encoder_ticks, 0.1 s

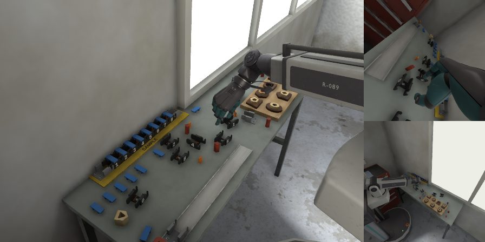R joints 6 75 38 40 -76 -117, 561 60 96, 21 2 -98, -11 99 -1, 25, tips 15 17 122, 15 78 123, 6 36 87, -9 31 78, -18 32 70. Torso joints 689. Base. Camera -45 686 761, 64 -46 -62, -59 -81 0
2117,2896,38,2498,1184,716,25,15,17,122,15,78,123,6,36,87,-9,31,78,-18,32,70,689,0,0,2048

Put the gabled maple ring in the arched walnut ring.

2032,2901,54,2487,1142,729,25,15,17,122,15,78,123,6,37,87,-9,31,77,-18,32,71,689,0,0,2048
